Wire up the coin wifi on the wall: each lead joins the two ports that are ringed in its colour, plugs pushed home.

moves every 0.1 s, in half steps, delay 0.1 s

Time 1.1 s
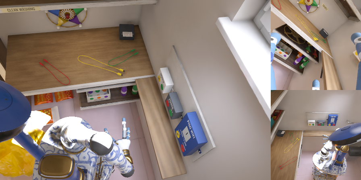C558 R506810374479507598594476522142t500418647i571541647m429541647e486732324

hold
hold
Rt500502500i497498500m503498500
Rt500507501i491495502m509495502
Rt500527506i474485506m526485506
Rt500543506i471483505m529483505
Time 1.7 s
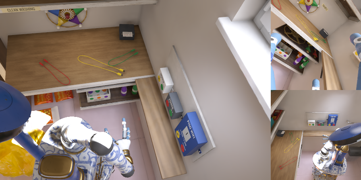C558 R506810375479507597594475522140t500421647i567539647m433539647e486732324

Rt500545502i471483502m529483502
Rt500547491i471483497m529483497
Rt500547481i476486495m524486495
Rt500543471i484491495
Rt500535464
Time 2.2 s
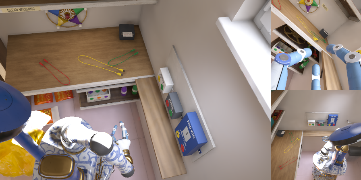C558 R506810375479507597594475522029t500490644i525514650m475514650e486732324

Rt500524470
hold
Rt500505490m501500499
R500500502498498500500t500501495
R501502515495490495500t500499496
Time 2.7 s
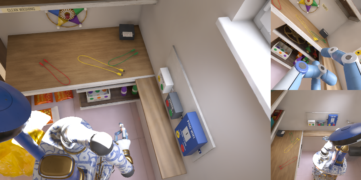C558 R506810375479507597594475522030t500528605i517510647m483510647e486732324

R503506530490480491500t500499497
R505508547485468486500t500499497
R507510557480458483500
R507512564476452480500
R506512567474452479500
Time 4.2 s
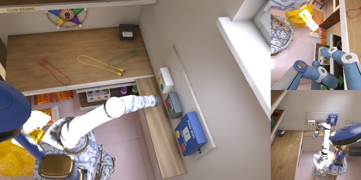C558 R507821416428568512504487599030t500529602i517510647m484510646e498732369

R497514569477454478500
R495512573477452476500
R487510577480452472500
R480508582485452470500
R472506588490452465500
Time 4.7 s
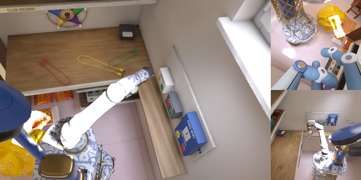C558 R507825434448579469461511592030t500529602i517510647m484510646e497740393

R465504594494454464500
R460500595499456461500
R458500595503456462500
R456500596503454462500
R456500596504454460500
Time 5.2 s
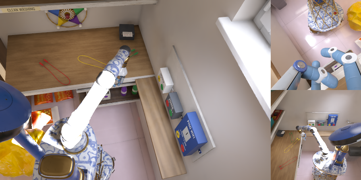C558 R500826457493587452435532569030t500529602i517510647m484510646e482744413

R456500594504456460500
R458500597504456460500e429532555
R458504597503456462500
R463506592503456462500
R470512579503458464500
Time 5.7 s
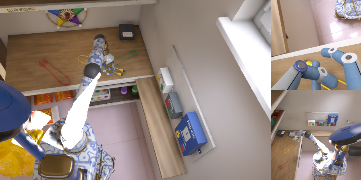C558 R490826483541583461428555542030t500529602i517510647m484510646e463752428

R484520564501466469500
R508530535501478480500
R525534506
R524522494
hold
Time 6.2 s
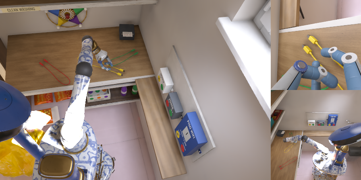C558 R488831497566571475434570525030t500529602i517510647m484510646e453760435

hold
hold
hold
hold
R516510492500498500500
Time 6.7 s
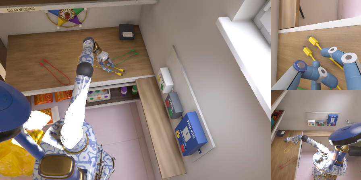C558 R489832496566571475433570525030t500529602i517510647m484510646e453760435

R530520485
R538524480502498500500
R535526482501496502500
R526524488
R514522493
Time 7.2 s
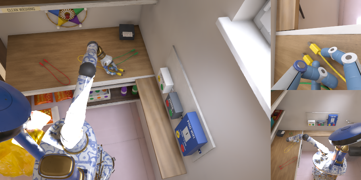C558 R497838492566572477432570524030t500529602i517510647m484510646e457758433

R507522498
R504518499
Ri499500500
R502508499i499502501m499502501
Ri499505502m499504502
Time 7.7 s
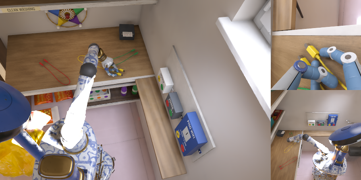C558 R498841492566572477432570524027t500529602i516507646m484507646e459759433

Ri500508503m498506503
Ri490500500m510499500
R502506500i482494490m517493490
Ri484494490m516494490
Ri491498494m510497493
Ri491501496
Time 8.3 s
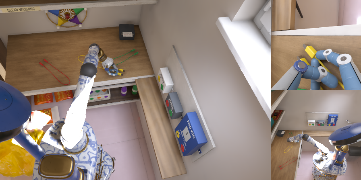C558 R498842492566572477432570524016t500529602i508503643m491503643e459759433

Rm510500496
Rt500499499
hold
hold
hold
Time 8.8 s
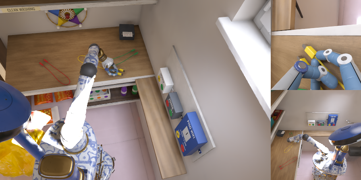C558 R498842492566572477432570524016t500528601i508504643m491504643e459759433

hold
R496472501
R491442502498498500500
R499412506493492496500
R515402508485482494500e497472485
R537418507473472491500e505484489
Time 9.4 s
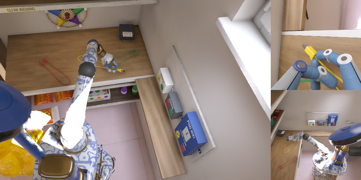C558 R498829493568570478432571518016t500528601i508504643m491504643e457755431

R558442506466464490500e510492492
R569460504462458487500e512492495
R570468501460458486500
R566470489456462487500
R561468476451470490500
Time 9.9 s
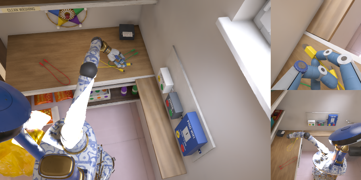C558 R514815494581556482441576472016t500528601i508504643m491504643e460751429

R550466457448480493500
R540464438444490494500
R531466423444500494500
R522468417444506494500
R517468412442510494500
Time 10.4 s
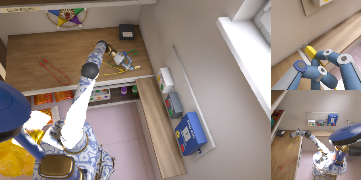C558 R526806479586540469450555433016t500528601i508504643m491504643e462747425

R516468409442512494500e509492490
R516470411442512494500
R518470410442512494500
R524470417446512495500
R532474429453512497500
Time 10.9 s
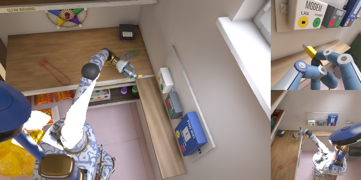C558 R531797455584513447446518418016t500528601i508504643m491504643e464744422

R541484457468508496500e501504504
R546490480482504498500
R546496499492502498500
R544500505
R527500507
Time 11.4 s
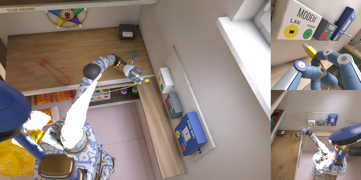C558 R542793448581500442442502419016t500528601i508504643m491504643e466745422

hold
hold
hold
hold
R516498504
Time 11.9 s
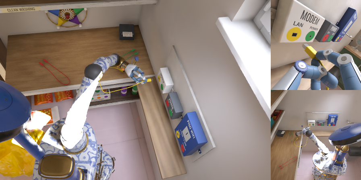C558 R544793448581500442442502419016t500528601i508504643m491504643e467746423

R531498510
R534498510500498500500
R527500507
R519498505
R517500504
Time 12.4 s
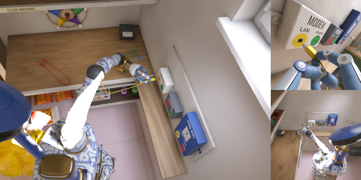C558 R550793450582500442442502418016t500528601i508504643m491504643e470749424

R516500504
R514500503
R512498503
R510498502
R506498501
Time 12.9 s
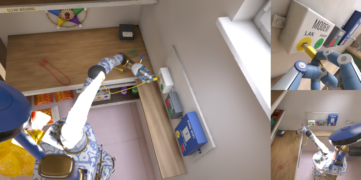C558 R554793451582500442442502418016t500528601i508504643m491504643e471751425

R502500500
hold
hold
R504500501t500501501
R508500502
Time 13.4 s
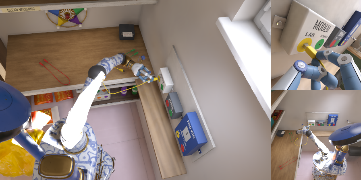C558 R554793451582500442442502418016t500528601i509505643m491505643e472751425

R510500502
R509500504
R511500505i490497495m510496495
R514500503
R514502501
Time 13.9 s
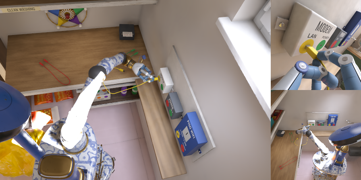C558 R556793452582500442442502418019t500529602i509507644m491507644e472753425

R512500503
R516500504
R517500504
R517502504
R517502504
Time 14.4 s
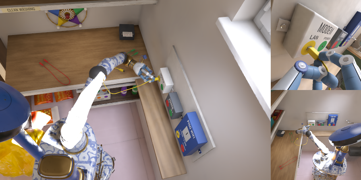C558 R557793453581500442442502419022t500529602i509510644m491511644e473754426

hold
R516500500
hold
hold
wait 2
R512502501
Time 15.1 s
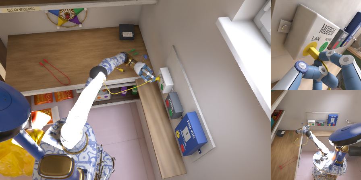C558 R558793453581500442442502419022t500529602i509510644m491510644e473755426

R516502502
hold
hold
R509500496
R499500494
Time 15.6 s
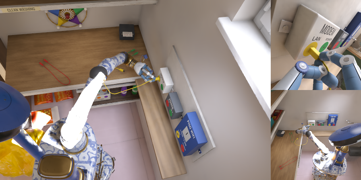C558 R558793454581500442442502419023t500529602i509511645m491511644e474755426

R496500493
R493500494i490496495m510495495
R491500494
R491500496i490500496m509499496
R491500496
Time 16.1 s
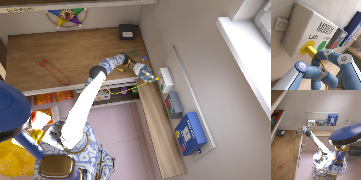C558 R557793452582500443443502418016t500529602i509504644m491504644e472753425

hold
hold
hold
Ri507505499m492505499
Ri512507498m488507498
Ri512506498m488507498
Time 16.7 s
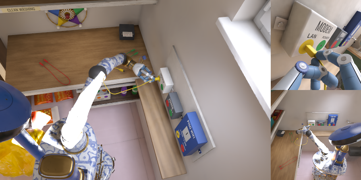C558 R556793452582500443443502418017t500529602i509505643m491504643e472752425

Ri509505501m492505501
Ri502501503m499501503
Ri498499504m503499504
hold
Ri497499502m503499502
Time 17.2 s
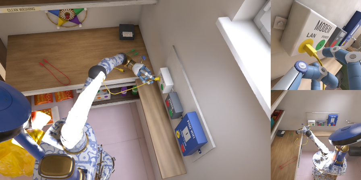C558 R556793452582500442442502418034t500529602i520511645m480511645e472752425

hold
hold
hold
R480498516
R456502530502500500500
R433516545513502505500
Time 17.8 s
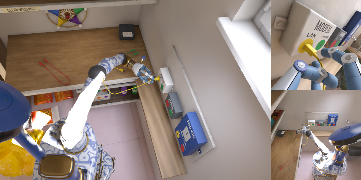C558 R554793453582500442442502418030t500529602i517510647m483510647e471752425

R426532550526506511500
R437548546540508514500
R451560540548510516500
R461562534552510515500e510508500
R459558533554512513500
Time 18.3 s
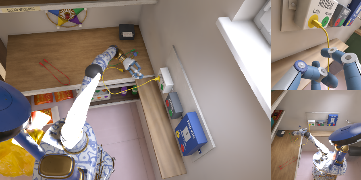C558 R538803464578522441438517424030t500529602i517510647m483510647e467756429

R454552538555514509500
R445546546553516503500
R437536557552518498500
R430528561551520494500
R427522562549522491500
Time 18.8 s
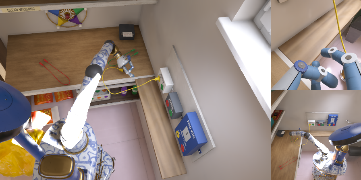C558 R525817476569552450428545448029t500529602i517510647m483510647e466758431

R424522566550524490500
R424520568548524487500
R424520566548524487500
R424520566548524487500
R429522563546524489500
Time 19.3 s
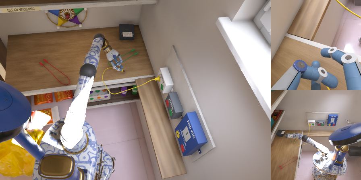C558 R505823493566565462427567489029t500529602i517510647m483510647e456766437

R444528554542522490500
R461532542537518491500
R491534520522510495500
R514532501509504498500
R520522495502500500500
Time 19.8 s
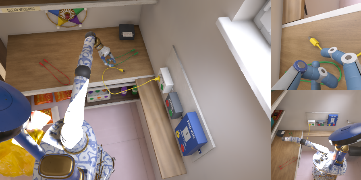C558 R492831505566570474434571525030t500529602i517510647m483510647e449776441

hold
hold
hold
R516508494
R528516486
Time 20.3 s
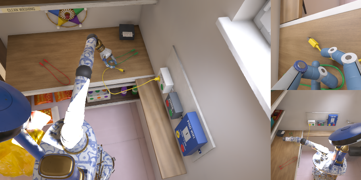C558 R494834505566571474434571526029t500529602i517510647m483510647e450775440

R535522484500498500500
R528522486
R519520490
R511520497
R504518499
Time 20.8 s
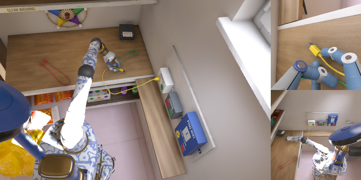C558 R501839501566571475434571525029t500529602i517510647m483510647e454771439

R502516499
hold
Rm500502501
R502506500i501505502m500505501
Ri502508503m500507502
Ri490499500m510500500
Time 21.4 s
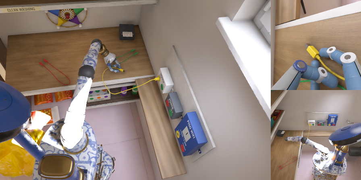C558 R502841501566571475434571525027t500529602i516507646m484507646e455773439

Ri482493491m516494493
Ri484494490m514494493
Ri491498494m506499497
Ri490500494m506502498
Ri489499494m506503498
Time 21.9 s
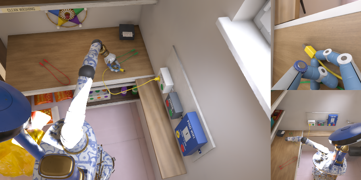C558 R502842501566571475434571525016t500529602i508503643m491504644e455773439

Rt500499499i489498494
hold
hold
hold
hold
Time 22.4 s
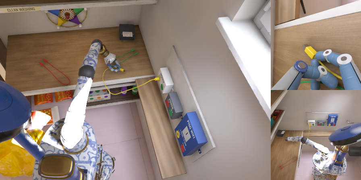C558 R502842501566571475434571525016t500528601i507503642m490505644e455773439

R494472501
R490440500
R497414481495500503500e510444478
R511406455489498503500
R535422422482496506500
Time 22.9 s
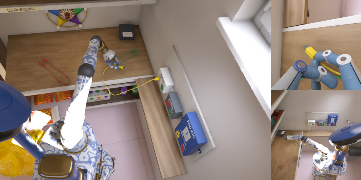C558 R501829499565571474433570523015t500528601i506503642m489506645e455766437

R550448397477496509500
R561468383475498510500
R564476380475498508500
R562478379475496508500
R562478379475496510500
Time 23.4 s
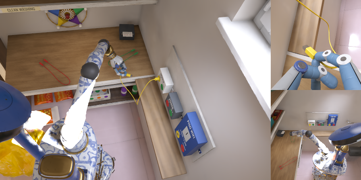C558 R515818472562569463428569507015t500528601i506503642m489506645e463744422

R564478380473496510500
R564480382473498510500
R564480382475498508500
R564478380475496508500
R562478379475496508500e519472447
